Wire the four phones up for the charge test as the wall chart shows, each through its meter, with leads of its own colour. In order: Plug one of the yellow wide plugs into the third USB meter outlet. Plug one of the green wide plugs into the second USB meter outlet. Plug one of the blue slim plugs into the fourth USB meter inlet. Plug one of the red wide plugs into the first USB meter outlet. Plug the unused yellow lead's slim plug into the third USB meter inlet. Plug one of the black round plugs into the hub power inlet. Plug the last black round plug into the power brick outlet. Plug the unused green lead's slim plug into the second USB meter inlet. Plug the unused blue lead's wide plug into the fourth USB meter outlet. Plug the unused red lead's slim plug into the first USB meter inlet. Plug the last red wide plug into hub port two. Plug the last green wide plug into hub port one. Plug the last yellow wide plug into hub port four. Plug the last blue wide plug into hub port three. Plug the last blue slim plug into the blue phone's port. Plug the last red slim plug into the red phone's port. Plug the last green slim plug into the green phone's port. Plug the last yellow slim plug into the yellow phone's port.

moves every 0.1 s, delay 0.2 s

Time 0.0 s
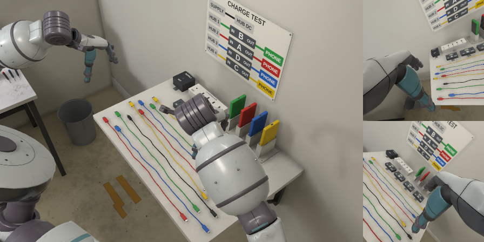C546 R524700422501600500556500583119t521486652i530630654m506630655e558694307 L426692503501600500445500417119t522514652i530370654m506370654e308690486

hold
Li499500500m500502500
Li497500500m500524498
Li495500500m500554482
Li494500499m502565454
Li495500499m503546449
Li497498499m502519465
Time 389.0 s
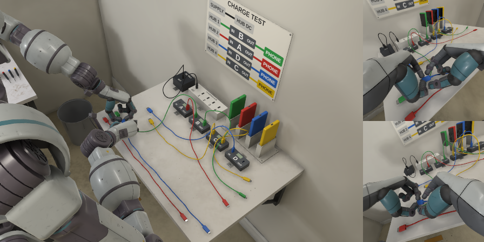C546 R442757490477560577597506524014t521534653i523582654m508554593e478736340 L440759499511594468405500468001t524458634i527429635m509444579e313652536

hold
L500500500
Rm501501501
R500500501500498499500t500504500i500498500m501500500
R501500502501495498500t500505500i500496500
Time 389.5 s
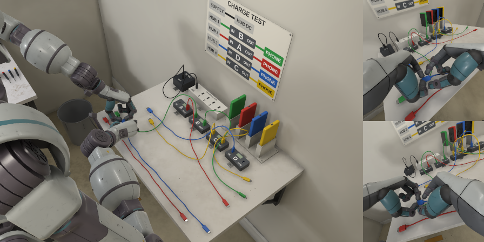C546 R442757490477560577597506524014t521534653i523582655m508554593e478736340 L440759499511594468405500468001t524458634i527429635m509444579e313652536

R501500502501494497500t500505500
Rt500505500i500496500 Lt502490494m500500499
Rt500505500i501496501
Rt500499500
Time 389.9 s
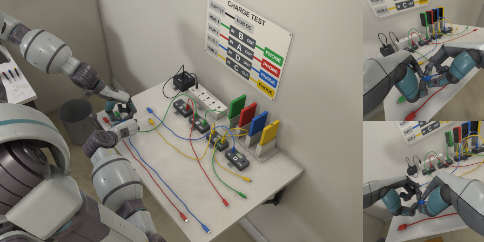C546 R442756491474560576595503530007t522539653i523579655m509554592e481734340 L440759499511594468405500468001t524458634i527429635m509444579e313652536

R500500500t500499500i501495500
Rt500505499i500495499
Rt500512497i501490497m500500498
Rt501514496i502488496m500499496
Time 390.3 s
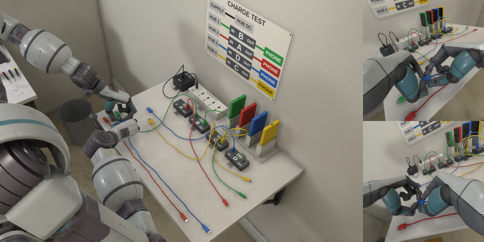C546 R442756491474560576595503530005t522539654i524575656m509554592e481734340 L440759499511594468405500468001t524458634i527429635m509444579e313652536

hold
Ri502488496m500500496
Rt501512497m500500496
Rm500500496 Li501506498
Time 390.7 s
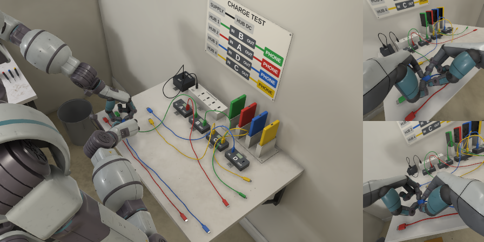C546 R442757491474560576595503530002t521542653i524574655m509553589e481734340 L440759499511594468405500468001t524458634i527430635m509444579e313652536

Rt501510498i502491498m500500496
Rt501511497i502490497m500500496
Rt501513496i502488496m500500496
Rt501515496i502485495
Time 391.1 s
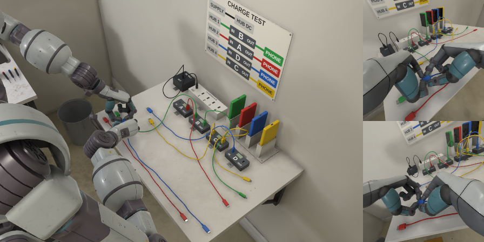C546 R442757491474560576595503530002t521542653i524575655m509554583e481734340 L440759499511594468405500468001t524458634i527430635m509444579e313652536

Rt504515496i502484495m500501498
Rt506514496
Rt507514496
hold
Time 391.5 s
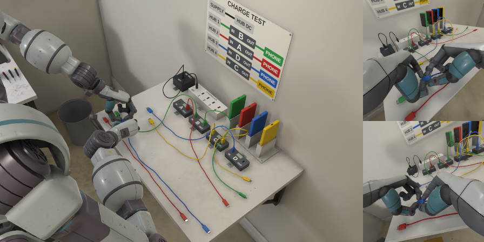C546 R442757491474560576595503530002t522542653i524574655m509555580e481734340 L440759499511594468405500468001t524458634i527429635m509444579e313652536

hold
Rt501514496i502488496
hold
hold
hold
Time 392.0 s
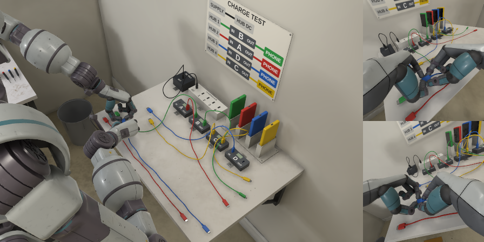C546 R442757491474560576595503530000t526543653i524572655m509555580e481734340 L440758500511594468405500468001t524458634i527430635m509444579e313652536

hold
Lt501493496i501504499
Lt500499499i500501500
Lt500501500i500499500
L499501499
Lt500501500i500499500
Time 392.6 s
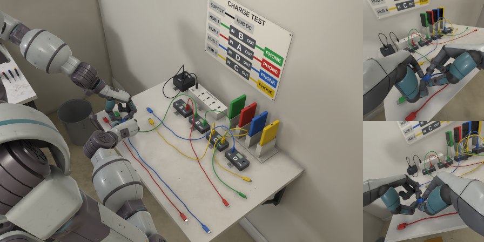C546 R442757491474560576595503530000t525544653i524572655m509555580e481734340 L440758500511594468405500468001t524459634i527429634m509444579e313652536

Lt500502500i500499500
Lt500505500i499496500
Lt500508501i498490500m500501506
Lt500507500i498490501m500502509
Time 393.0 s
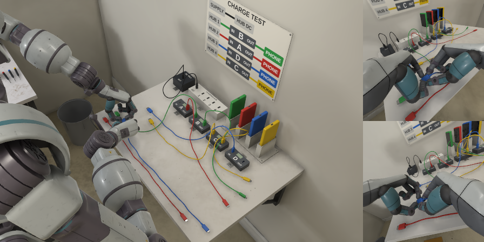C546 R442757491474560576595503530000t525549652i525566653m509555580e481734340 L440758500511594468405500468006t524461634i527426635m509444579e313652536

Lt500502500i499495501m500502509
Lt500499499m499500507
Lm499499505
Li500501500
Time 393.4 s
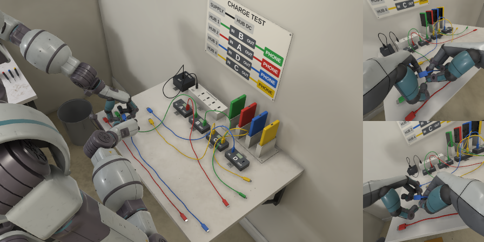C546 R442756491474560576595503530000t526555650i526562652m509555580e481734340 L440759499511594468405500468014t524466634i526417635m509446589e313652536

Lm500500502
L500499500
Rt500505498
L499495503499500499500
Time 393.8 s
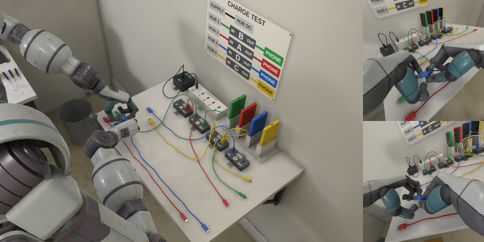C546 R442756491474560576595503530000t526552651i525567653m509555580e481734340 L440759499511594468405500468013t524465633i526418635m508446592e313652536

L497487510495500498500
L494482516492500498500
L494483518491500498500
L494489517493500498500
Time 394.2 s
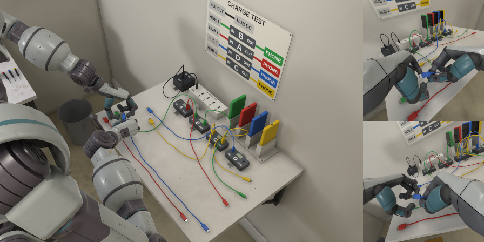C546 R442756491474560576595503530000t526552651i525567653m509555580e481734340 L439754503513592463405500468013t524465633i526418635m508446593e310648535

L495491517494500498500
L495492515494500498500
L497494511
hold
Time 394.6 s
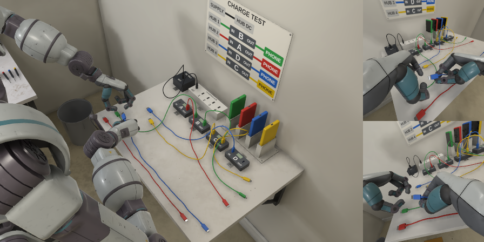C546 R442757491474560576595503530000t526552651i525567653m509555580e481734340 L437749509516588455405500468013t524465633i526418635m508446593e307643535

hold
hold
hold
hold
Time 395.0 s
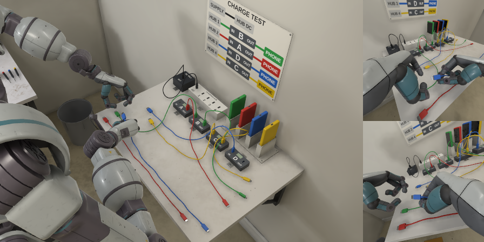C546 R442757491474560576595503530000t526553650i525567653m509555580e481734340 L436749510516587454405500468013t524465633i526418635m508446593e307642534

hold
hold
hold
hold
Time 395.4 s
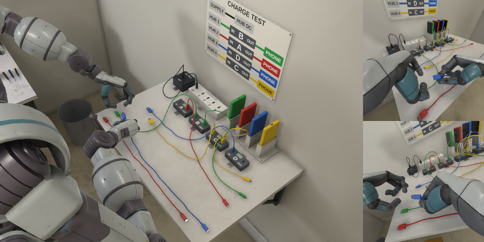C546 R442757491474560576595503530000t526555650i526562652m509555580e481734340 L436749510516587454405500468013t524465633i526418635m508446593e307642534

hold
Rt500504499
hold
hold
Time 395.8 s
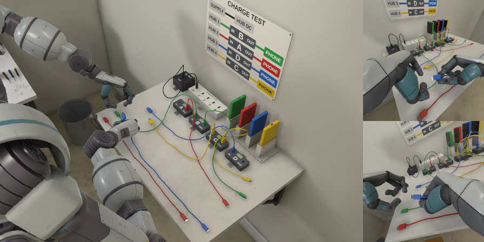C546 R442756491474560576595503530000t526553650i525565653m509555580e481734340 L436749510516587454405500468013t524465633i526418635m508446593e307642534

hold
hold
hold
hold
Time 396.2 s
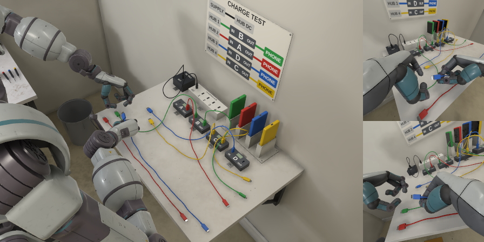C546 R442756491474560576595503530000t526555650i525564652m509555580e481734340 L436749510516587454405500468013t524465633i526418635m508446593e307642534

hold
hold
hold
hold
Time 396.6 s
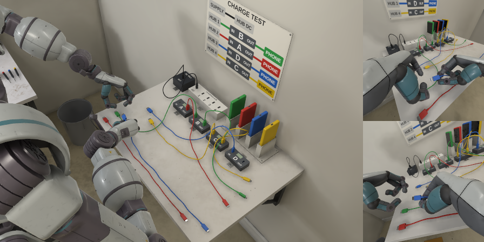C546 R442756491474560576595503530000t526555650i526562651m509555580e481734340 L436749510516587454405500468013t524465633i526418635m508446593e307642534

hold
hold
hold
hold
